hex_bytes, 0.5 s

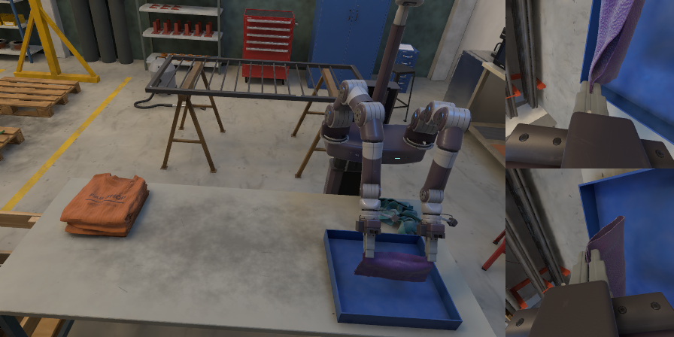R 457 926 796, -2 74 -67, 3 67 74, 6. L 680 931 791, -3 74 -67, 4 67 74, 3. Base. Camera 1952, 3 58 81, 100 -5 0

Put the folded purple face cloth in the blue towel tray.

7EE6B0B0F800800800FFF7E26C2B10800800800F0A800800800
